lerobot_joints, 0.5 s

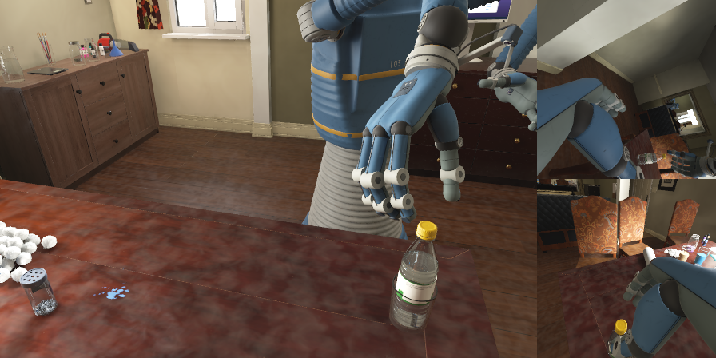R joints 118 -12 -50 78 33 -26 66, 856 -634 1048, 43 0 -90, -1 -100 0, 88, tips 26 18 198, 37 132 200, 7 131 199, -22 133 194. L joints 119 33 18 136 -48 65 72, 574 54 1042, 22 -97 4, -94 -20 29, 154, tips 26 17 196, 37 -167 199, 7 -168 200, -22 -169 194. Torso joints 244. Camera 1212 -1118 1381, -78 41 -47, 48 88 -2
{"right_j1.pos": 118.3, "right_j2.pos": -12.5, "right_j3.pos": -50.4, "right_j4.pos": 77.5, "right_j5.pos": 33.3, "right_j6.pos": -26.0, "right_j7.pos": 65.9, "right_grip.pos": 57, "right_thumb_x.pos": 26.3, "right_thumb_y.pos": 17.5, "right_thumb_z.pos": 198.0, "right_index_x.pos": 37.2, "right_index_y.pos": 132.0, "right_index_z.pos": 199.7, "right_middle_x.pos": 6.6, "right_middle_y.pos": 131.2, "right_middle_z.pos": 199.3, "right_ring_x.pos": -21.8, "right_ring_y.pos": 132.6, "right_ring_z.pos": 193.9, "left_j1.pos": 119.5, "left_j2.pos": 32.8, "left_j3.pos": 18.2, "left_j4.pos": 135.6, "left_j5.pos": -47.8, "left_j6.pos": 65.3, "left_j7.pos": 72.0, "left_grip.pos": 100, "left_thumb_x.pos": 26.4, "left_thumb_y.pos": 17.3, "left_thumb_z.pos": 196.4, "left_index_x.pos": 37.1, "left_index_y.pos": -167.0, "left_index_z.pos": 198.5, "left_middle_x.pos": 7.0, "left_middle_y.pos": -167.6, "left_middle_z.pos": 199.6, "left_ring_x.pos": -22.1, "left_ring_y.pos": -168.6, "left_ring_z.pos": 193.6, "t1.pos": 243.7}

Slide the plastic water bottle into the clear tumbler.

{"right_j1.pos": 129.5, "right_j2.pos": -12.2, "right_j3.pos": -46.2, "right_j4.pos": 92.0, "right_j5.pos": 32.5, "right_j6.pos": -19.7, "right_j7.pos": 57.5, "right_grip.pos": 58, "right_thumb_x.pos": 26.4, "right_thumb_y.pos": 17.2, "right_thumb_z.pos": 198.0, "right_index_x.pos": 37.1, "right_index_y.pos": 132.2, "right_index_z.pos": 199.7, "right_middle_x.pos": 6.6, "right_middle_y.pos": 132.4, "right_middle_z.pos": 199.3, "right_ring_x.pos": -21.8, "right_ring_y.pos": 133.9, "right_ring_z.pos": 193.8, "left_j1.pos": 119.5, "left_j2.pos": 32.7, "left_j3.pos": 18.2, "left_j4.pos": 135.5, "left_j5.pos": -47.7, "left_j6.pos": 65.2, "left_j7.pos": 72.0, "left_grip.pos": 100, "left_thumb_x.pos": 26.4, "left_thumb_y.pos": 17.3, "left_thumb_z.pos": 196.4, "left_index_x.pos": 37.1, "left_index_y.pos": -167.0, "left_index_z.pos": 198.5, "left_middle_x.pos": 7.0, "left_middle_y.pos": -167.6, "left_middle_z.pos": 199.6, "left_ring_x.pos": -22.1, "left_ring_y.pos": -168.6, "left_ring_z.pos": 193.6, "t1.pos": 243.7}
